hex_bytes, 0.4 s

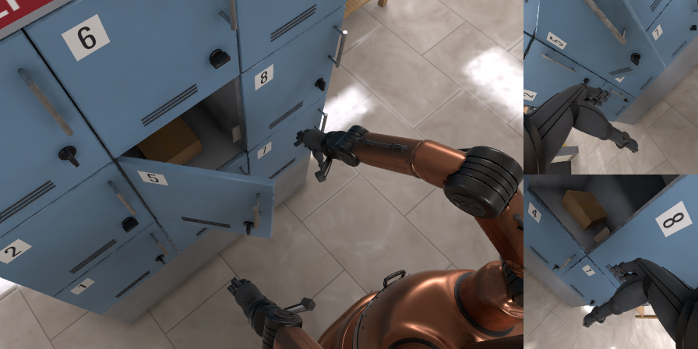R 120 1054 536, 0 100 0, -64 0 77, 81, tips 13 -10 103, 18 89 104, 3 90 105, -11 90 102. L -28 1046 162, 0 100 0, 64 0 -77, 81, tips 13 10 103, 18 -89 104, 3 -89 105, -11 -90 102. Camera 2059, -1 91 41, 100 1 0

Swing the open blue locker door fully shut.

8048059908008008000008008008008008008008008008008008008007FF7F7998800800800000800800800800800800800800800800800800
